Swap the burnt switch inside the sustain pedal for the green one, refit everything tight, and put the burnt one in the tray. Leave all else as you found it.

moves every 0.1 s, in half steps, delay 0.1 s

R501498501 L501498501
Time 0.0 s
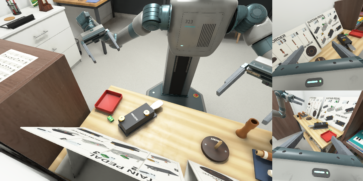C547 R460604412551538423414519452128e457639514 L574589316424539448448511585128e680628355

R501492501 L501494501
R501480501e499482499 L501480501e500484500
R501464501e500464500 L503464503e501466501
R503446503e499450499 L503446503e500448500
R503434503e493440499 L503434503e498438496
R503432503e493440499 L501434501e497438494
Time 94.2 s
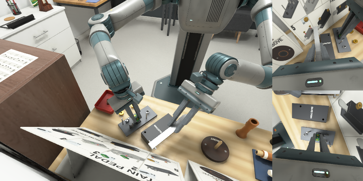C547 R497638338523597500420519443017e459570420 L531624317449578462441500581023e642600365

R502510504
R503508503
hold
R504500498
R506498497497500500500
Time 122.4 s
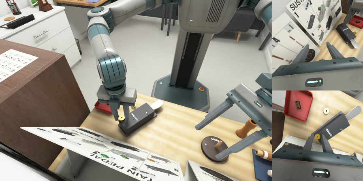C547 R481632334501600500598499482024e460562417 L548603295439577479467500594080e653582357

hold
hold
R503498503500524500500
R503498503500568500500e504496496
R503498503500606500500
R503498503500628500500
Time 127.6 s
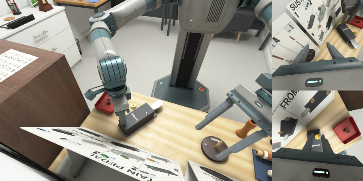C547 R481632334500600501458499591034e461567417 L548603295439577479467500594080e653582357

R501496501499358501500
R503496500500358500500
R501496501499358499500
R503498503500358500500
R503498503500358500500
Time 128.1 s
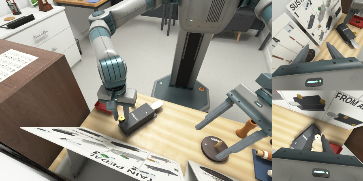C547 R481632334500600500401500510034e461565417 L548603295439577479467500594080e653582357

R501498501500358500500
R501498501500358500500
R501498501500358500500
R501496501500358500500
R501496501500358500500
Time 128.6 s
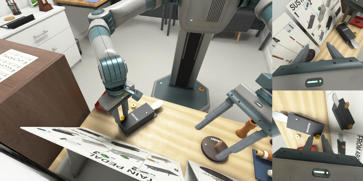C547 R481633334499600500450500414034e461564417 L548603295439577479467500594080e653582357

R501496501500358500500
R501498501500358500500
R501498501500358500500
R503498503500358500500
R503498503500358500500
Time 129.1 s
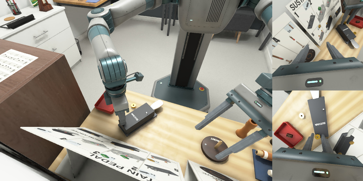C547 R481632334500600499549500413034e460563417 L548603295439577479467500594080e653582357

R501498501500370500500
R501498501500394500500
R501496501500424500500
R503496503500452500500
hold
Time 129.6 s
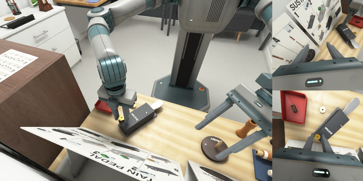C547 R481632334500600500597499475034e460562417 L548603295439577479467500594080e653582357

R500498503500490500500
hold
R501498501
R501498501500500500466
hold
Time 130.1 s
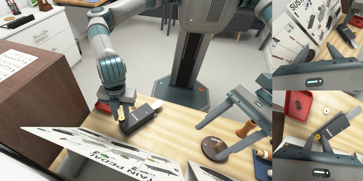C547 R481632334501600500598499482028e460562417 L548603295439577479467500594080e653582357

hold
hold
R501498501500524500500
R501498501501566501500e508496491
R501498501501606501500
R501498501501628501500
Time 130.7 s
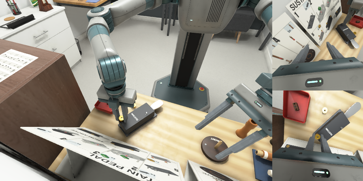C547 R481632334501600500595499469024e460562417 L548603295439577479467500594080e653582357

R501498501500634500500
R501498501500636500500
R501498501500636500500
R501498501501638501500
R501498501501638501500
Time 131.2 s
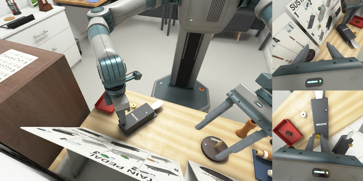C547 R481632334500600500519499402024e460563417 L548603295439577479467500594080e653582357

R501498501501638501500
R501498501500638500500
R501498501500638500500
R501498501500638500500
R501498501500638500500
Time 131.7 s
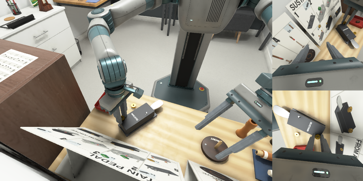C547 R481633334500600500427500432024e461564417 L548603295439577479467500594080e653582357

R501498501500638500500
R501498501500638500500
R501498501500638500500
R501498501500638500500
R501498501500638500500
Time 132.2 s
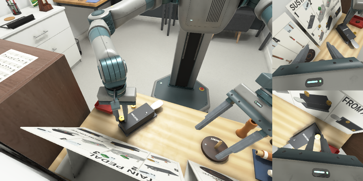C547 R481633334500600500403500525024e461566417 L548603295439577479467500594080e653582357

R501498501500636500500
R501498501500636500500
R501498501500638500500
R501498501500638500500e507504493
R501498501500638500500
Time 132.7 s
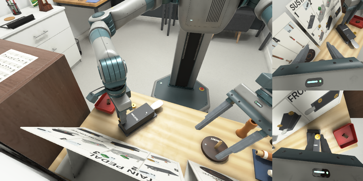C547 R481633334500600500469500595024e461567417 L548603295439577479467500594080e653582357

R501498501500638500500
R501498501500638500500 L501498501
R501498501500614500500
R501498501500570500500
hold
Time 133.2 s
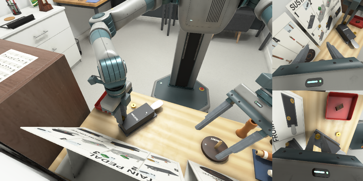C547 R481633334500600500554500584024e461568417 L548603295439577479467500594080e653582357

R501498501500510500500
hold
hold
R501498501500500500510
hold
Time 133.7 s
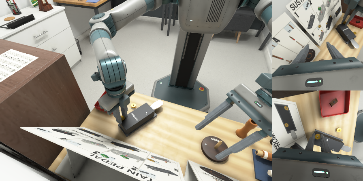C547 R481633334500600500565500576025e461569417 L548603295439577479467500594080e653582357

hold
R503496503
R503496503500492500500
R503496503500454500500
R501498501500410500500
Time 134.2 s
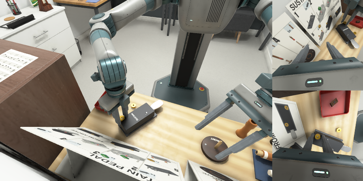C547 R481633334500600500559500581034e461568417 L548603295439577479467500594080e653582357

R501498501500378500500
R501498501500364500500
R501496501500358500500
R500496503500358500500
R500496503499358499500
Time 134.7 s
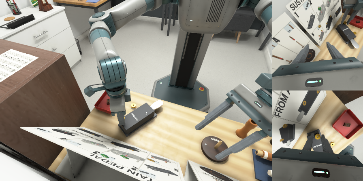C547 R481633334500600501468499595034e461567417 L548603295439577479467500594080e653582357

R501498501499358499500
R503498503499358499500
R503498503500358500500
R501498501500358500500
R501496501500358500500
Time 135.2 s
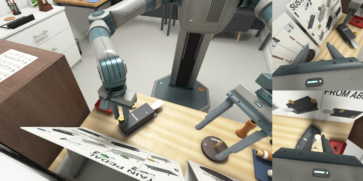C547 R481633334500600501402500520034e461565417 L548603295439577479467500594080e653582357

R501498501500358500500
R501498501500358500500
R501498501500358500500
R501496501499358499500
R501496501499358499500
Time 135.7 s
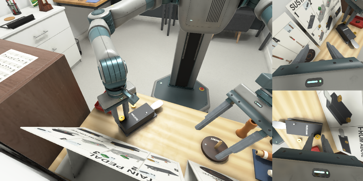C547 R481633334499600500426500433034e461564417 L548603295439577479467500594080e653582357

R501496501500358500500
R501498501500358500500
R503498503500358500500
R503498503500358500500
R501496501500358500500
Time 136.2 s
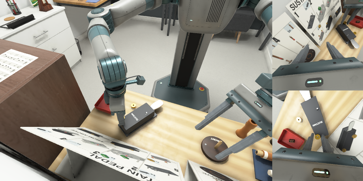C547 R481633334500600500520500402034e460563417 L548603295439577479467500594080e653582357

R501496501500358500500
R501498501500362500500
R503498503500382500500
R501498501500406500500
R501498501500438500500
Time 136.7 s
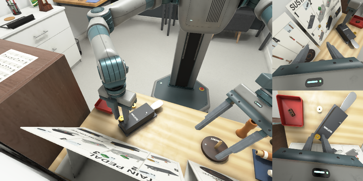C547 R481633334500600500592500461034e460562417 L548603295439577479467500594080e653582357

R501498501500464500466
hold
hold
hold
R501496501500506500500
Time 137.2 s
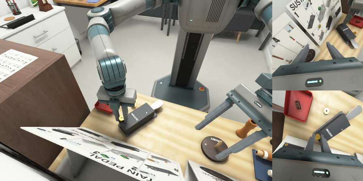C547 R481633334501600500598499482024e460562417 L548603295439577479467500594080e653582357

R501496501500544500500
R501496501500586500500
R501496501500616500500e505500494
R501496501500628500500
R501496501500632500500
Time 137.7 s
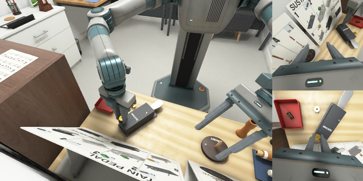C547 R481633334501600500572499431024e460562417 L548603295439577479467500594080e653582357

R501496501501634501500
R501496501501636501500
R501496501501636501500
R501498501500636500500
R501498501500634500500
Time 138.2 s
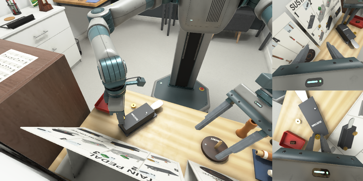C547 R481633334500600500482500402024e460563417 L548603295439577479467500594080e653582357

R501498501500634500500
R501496501500634500500
R501496501501634501500
R501496501500634500500
R501496501500634500500
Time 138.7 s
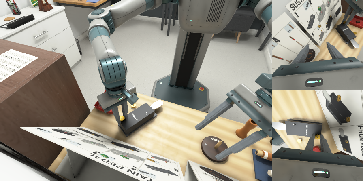C547 R481633334500600500408500460024e461565417 L548603295439577479467500594080e653582357

R501496501500636500500
R501498501500636500500
R501498501500636500500e507502493
R501498501500634500500
R501498501500634500500
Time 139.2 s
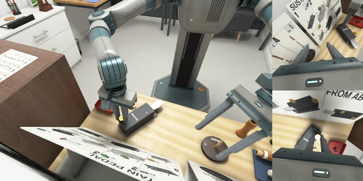C547 R481633334500600500416500555024e461566417 L548603295439576479467500594080e653582357

R501498501500634500500
R501498501500634500500
R501498501500630500500
R501498501500624500500
R501498501500616500500
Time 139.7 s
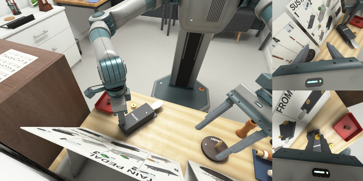C547 R481633334500600500496500600024e461567417 L548603295439577479467500594080e653582357

R503498503500610500500
R503498503500602500500
R501500501500590500500
R501500501501562501500
R501498501501534501500
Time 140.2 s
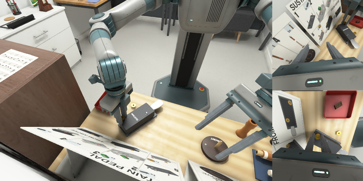C547 R481633334501600500560500580024e461569417 L548603295439577479467500594080e653582357

hold
hold
hold
hold
R501498501500502500511
hold
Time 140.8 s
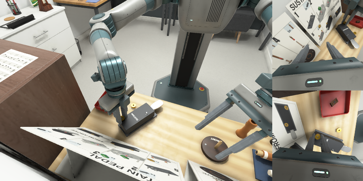C547 R481633334500600500564500577027e462569417 L548603295439577479467500594080e653582357

hold
R503498503
R503488503500498500500
R503472503500494500500
R502460504500472500500
R503458506500440500500
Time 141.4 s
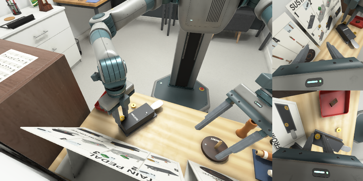C547 R481631334500600500563500578035e461567417 L548603295439577479467500594080e653582357

R508466515500408500500
R515478531500388500500
R522486547500378500500
R527494560500374500500
R530496565500374500500
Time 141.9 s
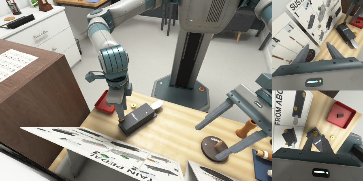C547 R483626339500600500497500600035e457564421 L548603295439576479467500594080e653582357

R530498568501374499500
R531498567501372499500
R531500567501372499500
R529508562501372499500
R525518556501374499500e483504528
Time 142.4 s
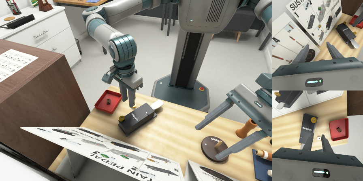C547 R489626353499600500418500557035e450565430 L548603295439577479467500594080e653582357

R520532543501376499500e489506517
R515544531501382499500
R511550518500398500500
R505544510500422500500
R503532506500450500500
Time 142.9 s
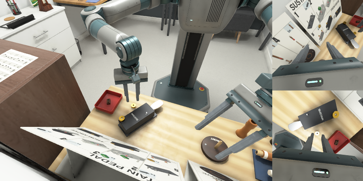C547 R492634360500600500403500476035e448567434 L548603295439577479467500594080e653582357

R503516503500474500500
hold
hold
hold
hold
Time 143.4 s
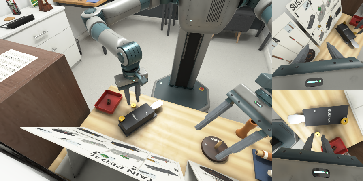C547 R492637361500600500408500460035e448568434 L548603295439577479467500594080e653582357

R501508501
R501520501
R501530501
R503534500
R503530500
R501522501
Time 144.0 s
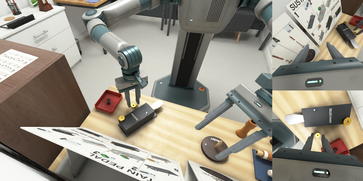C547 R492642361500600500408500461035e449571434 L548603295439577479467500594080e653582357

R501514501
hold
hold
hold
R501496501500502500465
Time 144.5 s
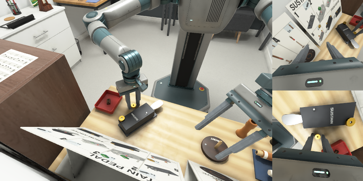C547 R492645361500600500408500461035e449572434 L548603295439577479467500594080e653582357

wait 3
R501498501
hold
hold
R501480501500484500500
R501456501500468500500
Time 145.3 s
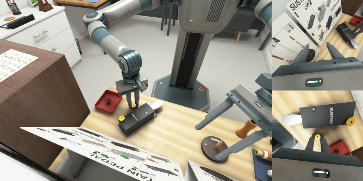C547 R492645361500600500408500461024e449572434 L548603295439577479467500594080e653582357

R501422501500442500500
R504400498500420500500
R512398487500396500500
R524412474500380500500
R538442456500370500500
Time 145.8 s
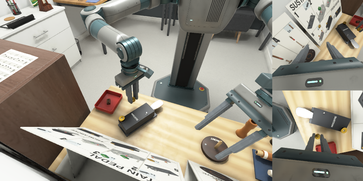C547 R493629359500600500440500420024e449563431 L548603295439577479467500594080e653582357

R547468443500366500500e544480434
R551486433500366500500e552488428
R552496431500368500500e558488425
R548502439499378501500
R542508449497394500500
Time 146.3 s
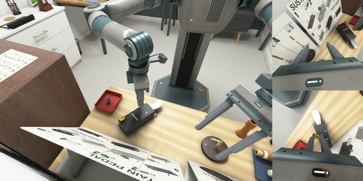C547 R503624347501600501532500405024e459560418 L548603295439577479467500594080e653582357

R528520466497422500500
R516526482499448499500
R505524494
R503512500500488500500
hold
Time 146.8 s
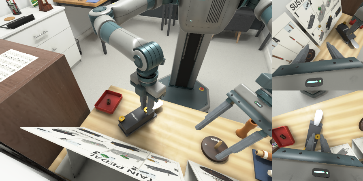C547 R507628341501600500570500429024e463561414 L548603295439577479467500594080e653582357

hold
hold
R501500501499500501500
R501502501
R501506501
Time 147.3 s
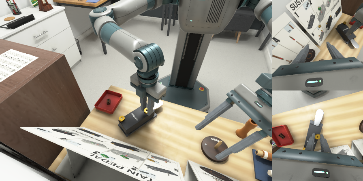C547 R508629341500600500572500430024e463562414 L548603295439577479467500594080e653582357

R501506501
R501506501
R501506501
R503506503
R503506503
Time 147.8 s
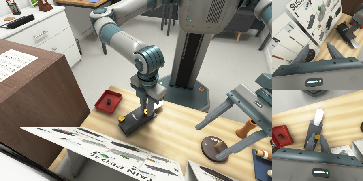C547 R508630341500600500571500430024e463563414 L548603295439577479467500594080e653582357

hold
R501500501
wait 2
R501502501
R501504501500508500500
R501504501500544500500
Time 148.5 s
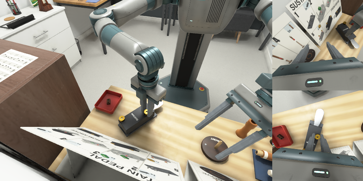C547 R508632341500600500571500430023e463563414 L548603295439577479467500594080e653582357

R501502501500586500500
R501502501500616500500
R501502501500630500500
R500502503500634500500
R500502503500636500500
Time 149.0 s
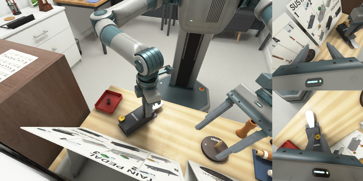C547 R508632341500600500512500401023e464565414 L548603295439576479467500594080e653582357

R500502503500636500500
R502502504501636501500
R502502504501636501500
R502502504500636500500
R502502504500636500500
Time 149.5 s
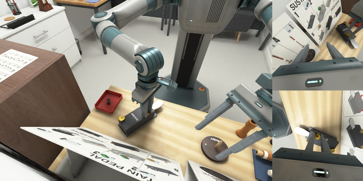C547 R508632341500600500424500435023e464567414 L548603295439577479467500594080e653582357

R502502504500636500500
R502502504500636500500
R502502504501636499500
R503502503501636499500
R504502504501636499500
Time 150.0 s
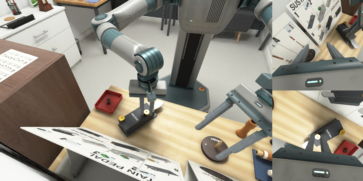C547 R507632341500600500404500528023e464569414 L548603295439577479467500594080e653582357

R504502504500636500500
R504502504500636500500
R504502504500636500500
R504502504501636499500
R504502504501636499500
